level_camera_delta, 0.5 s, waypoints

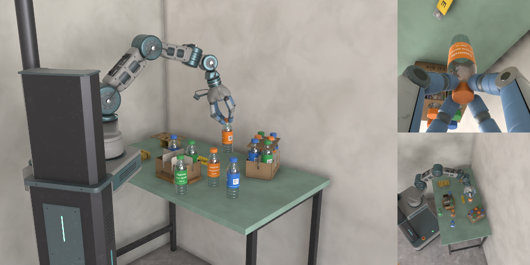R 121 487 1809, 32 95 -1, 77 -26 58, 23, tips 0 -22 156, 21 0 157, 0 20 157, -21 0 157. Base. Camera 696, 0 29 96, 100 1 0

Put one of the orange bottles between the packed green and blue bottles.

R399418438496462505485t500512495i480500489m500479489r521500489 B500500500
